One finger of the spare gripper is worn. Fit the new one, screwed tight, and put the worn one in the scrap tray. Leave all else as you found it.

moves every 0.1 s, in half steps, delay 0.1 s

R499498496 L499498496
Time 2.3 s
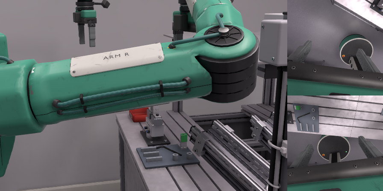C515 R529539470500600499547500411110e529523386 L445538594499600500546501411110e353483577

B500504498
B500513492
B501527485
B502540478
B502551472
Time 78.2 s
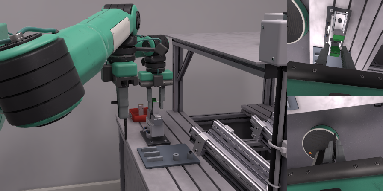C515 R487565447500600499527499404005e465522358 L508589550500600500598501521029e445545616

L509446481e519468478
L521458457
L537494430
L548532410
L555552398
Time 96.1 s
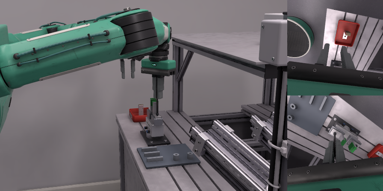C515 R511579544499600498434501575005e493515454 L482575613500600499598500522028e397533648

R500500492499622498500
R500500492498624499500
R498500492498624501500
R498500492500622500500e492476502
R496500493499622498500
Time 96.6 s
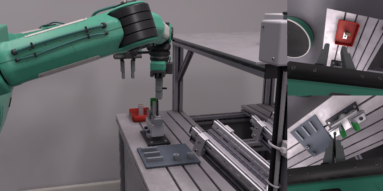C515 R512580543498600500547501588005e491510453 L482575613500600499598500522028e397533648

R494500493498622499500
R492500494498622499500
R493500496500600500500
R497496497500540500500
R499494498500494500500
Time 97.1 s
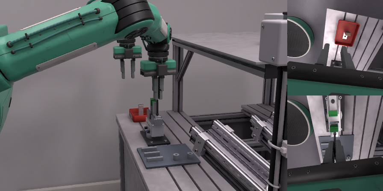C515 R511579542499600500598501522005e489504453 L482575613500600499598500522028e397533648

R499490498
R499488498500476500500
R499490498500436500500
R502496499500398500500
R504498501500382500500 L499498498
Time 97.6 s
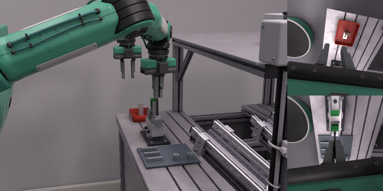C515 R511578542499600499584501555005e490507452 L482575613500600499598500522028e397533648

R503498503500378500500
R501498504502378501500
R499498502502378501500
R499498502500380500500
R497498503500378500500
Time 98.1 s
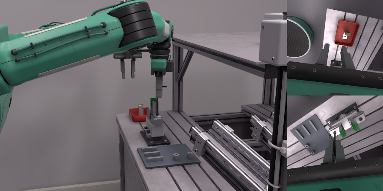C515 R512578543498600499490501600005e492513453 L482575613500600499598500522028e397533648

R495498504502378499500e503514510
R494500502502378499500
R494498500500380500500
R494498500501380502500
R494498500501378502500
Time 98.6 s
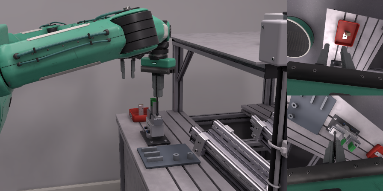C515 R511578544500600497408501538005e493517454 L482575613500600499598500522028e397533648

R493498498501378502500
R493498496500378500500
R492498494502378499500
R494498493500380500500
R496498493501380502500
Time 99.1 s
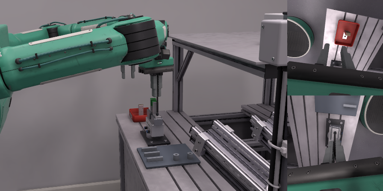C515 R509578544501600499424500435005e494521452 L482575613500600499598500522028e397533648

R496498493501378502500
R497498490501378502500e502508493
R497498490500378500500
R498498492500378500500
R500498494500378500500
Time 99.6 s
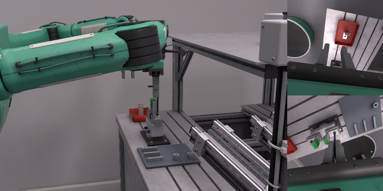C515 R509578543501600500522499403005e495523450 L482575613500600499598500522028e397533648

R502498493500398500500
R500498494500442500500
R499498496500480500500
hold
hold
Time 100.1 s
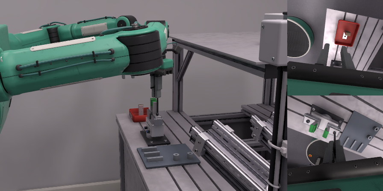C515 R510578542500600500573500431005e495525450 L482575613500600499598500522028e397533648

R497500497
R497502497
R499506498500496500500
R499508498500492500500
R499506498500504500500
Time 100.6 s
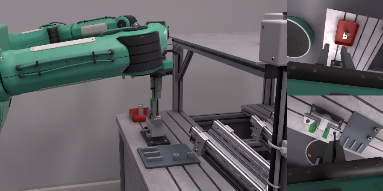C515 R509579542500600500575500433005e495526450 L482575613500600499598500522028e397533648

R497502497500526500500
R498500499500566500500
R496500501499602498500
R497500503499620498500
R499500502499622498500e495484514
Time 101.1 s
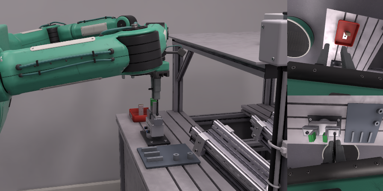C515 R509580543501600499520499402005e495525451 L482575613500600499598500522028e397533648

R499500504500624500500
R501500504500624500500
R501500504499624498500
R502500501499624498500
R504500501499624498500
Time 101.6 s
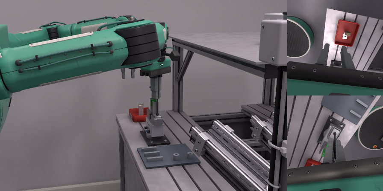C515 R510580544500600498421499439005e494521453 L482575613500600499598500522028e397533648

R504500499499622498500
R504500499499622498500
R505500496499622498500
R505500496499622498500
R505500495499622498500e495482505
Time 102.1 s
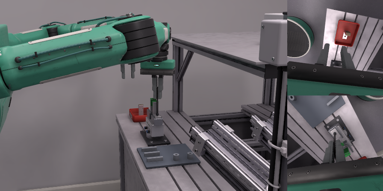C515 R511580545499600498410500543005e493519454 L482575613500600499598500522028e397533648

R503500495499622498500
R502500493499624498500
R502500493499624498500
R500500492498622499500
R498500492498622499500
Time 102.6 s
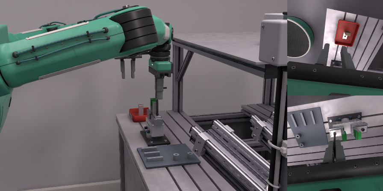C515 R512580543498600499497501600005e492514453 L482575613500600499598500522028e397533648

R498500492499624498500
R496500493499624498500
R494500493499624498500
R494500493498622499500
R495500495498612501500
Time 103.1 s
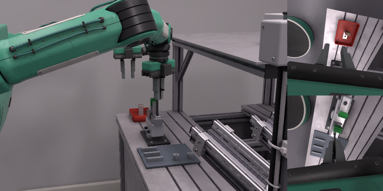C515 R511580542499600500588501547005e491508452 L482575613500600499598500522028e397533648

R495498495500560500500
R497494497500504500500
R499490496500484500500
R499488498500484500500
R499490498500450500500
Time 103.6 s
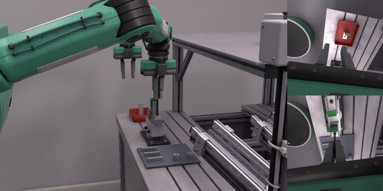C515 R511579542499600500595501530005e490506452 L482575613500600499598500522028e397533648

R502494499500406500500e504518507
R504498501501384502500
R503498503500380500500
R501500504502380499500
R499498502502380499500
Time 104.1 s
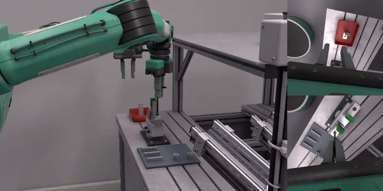C515 R512578543499600498530502595005e492512453 L482575613500600499598500522028e397533648

R499498502501378502500
R499498502500378500500
R497498503502378499500
R494498502502378499500
R494498502501380502500
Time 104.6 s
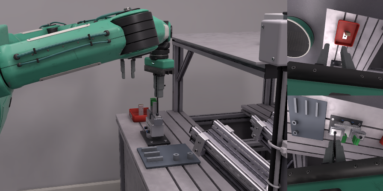C515 R512578544500600498429501570005e493517453 L482575613500600499598500522028e397533648

R492498502501380502500e501510510
R492498500500378500500
R493498498502378499500
R493498496500378500500
R494498493501378502500
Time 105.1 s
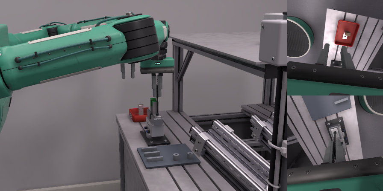C515 R510578545501600498405500470005e494520453 L482575613500600499598500522028e397533648

R494498493501378502500
R494498493501378502500
R496498493500378500500
R495498491500378500500
R497498490500380500500
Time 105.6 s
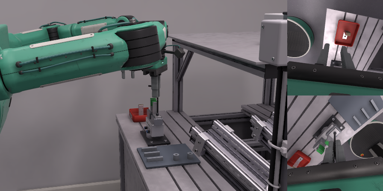C515 R509578543501600499494499400005e495523451 L482575613500600499598500522028e397533648

R500498492500380500500
R502498493501378502500
R500498494501386502500
R500498494500426500500
hold
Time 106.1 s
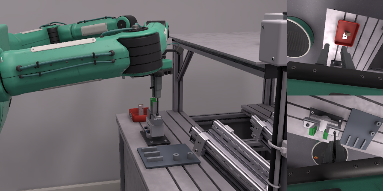C515 R509578542500600500571500430005e496526450 L482575613500600499598500522028e397533648

hold
hold
R498500499
R497502497
R499506496500494500500
R501508498500490500500
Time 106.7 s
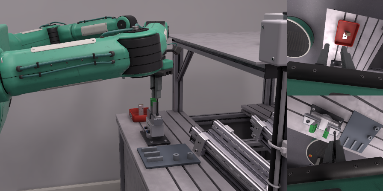C515 R509579542500600500573500432005e496527450 L482575613500600499598500522028e397533648

R499506498502504499500e500498506
R498506499502528499500
R496506501500568500500
R496502501498602501500
R497500503499620498500
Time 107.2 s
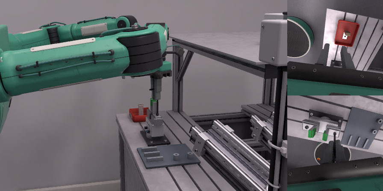C515 R509580543500600499530499405005e495525450 L482575613500600499598500522028e397533648

R497500503499622498500
R499500502500624500500
R501500504500624500500
R503500503499622498500
R502500501499622498500
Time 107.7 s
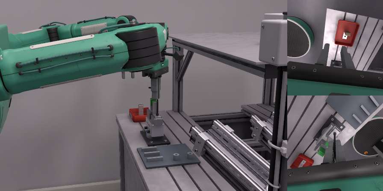C515 R509580544500600498437499423005e494523453 L482575613500600499598500522028e397533648

R504500501501624498500
R504500499499622498500e496488507
R504500499499624498500
R506500498499622498500
R505500496499622498500
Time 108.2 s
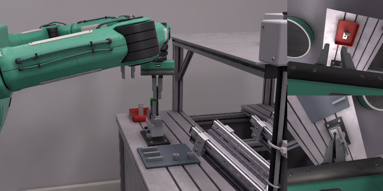C515 R511580545499600498403500522005e494520454 L482575613500600499598500522028e397533648

R505500495499622498500
R503500495499624498500
R502500493499624498500e496482501
R502500493499622498500
R500500492499624498500
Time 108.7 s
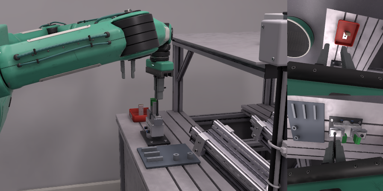C515 R512580544498600499476501597005e493516453 L482575613500600499598500522028e397533648

R500500492498624499500
R498500492498624499500
R496500493499622498500
R494500493499622498500
R494500493499624498500
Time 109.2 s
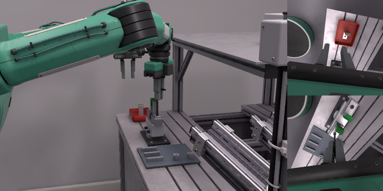C515 R511580542499600500575501566005e492511452 L482575613500600499598500522028e397533648

R495500495498614501500
R495498495498558501500
R497494497500502500500
R499490496500484500500
R499486496500484500500
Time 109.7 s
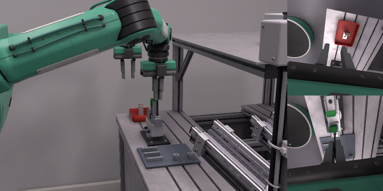C515 R511579542499600500596501529005e491508452 L482575613500600499598500522028e397533648

R499490498500450500500
R502494501500408500500
R504500501500384500500
R503498503502380499500
R501498502502380499500e504520507
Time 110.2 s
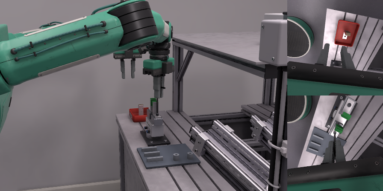C515 R512578543498600499549502587005e492512452 L482575613500600499598500522028e397533648

R501498502500378500500
R499498502500378500500
R497498505501380502500
R497498503501378502500
R495498504502378499500
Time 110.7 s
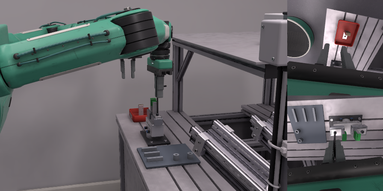C515 R512578544499600498446501584005e493517454 L482575613500600499598500522028e397533648

R492500502502378499500
R492498500500378500500
R493498498501378502500
R493498498501378502500
R493498496500378500500
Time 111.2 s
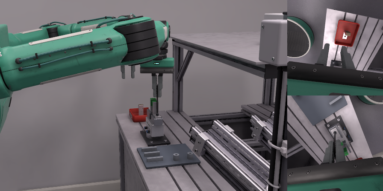C515 R510579545500600498400500491005e494521453 L482575613500600499598500522028e397533648

R493496496500378500500e501508498
R494498493501378502500
R496498493501378502500
R496500493501380502500
R496498493500378500500
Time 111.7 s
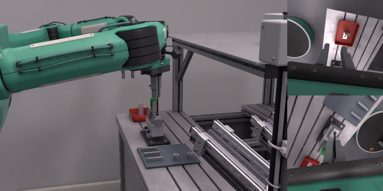C515 R509578544501600499462499407005e495523452 L482575613500600499598500522028e397533648

R497498490500378500500
R499496490500378500500
R500498492501378502500
R500498494501388502500
R501498496500428500500
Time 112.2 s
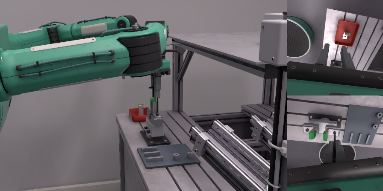C515 R509578542500600500563500423005e496526450 L482575613500600499598500522028e397533648

hold
R499498496500494500500
hold
hold
R498498499502502499500
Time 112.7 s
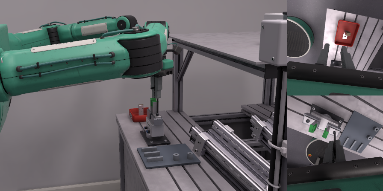C515 R510578542500600500573500432005e496527450 L482575613500600499598500522028e397533648

R498500499
R499504498500494500500
R501506498500486500500
R499506498
R499504496500502500500
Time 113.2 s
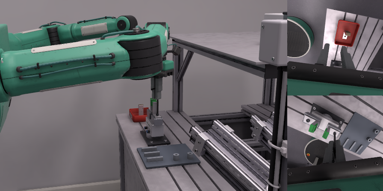C515 R510579542500600500577500436005e496528450 L482575613500600499598500522028e397533648

R499504498499516498500
R498502499499532498500e498492507
R498498499499566498500
R496500501499598498500
R497500503500614500500
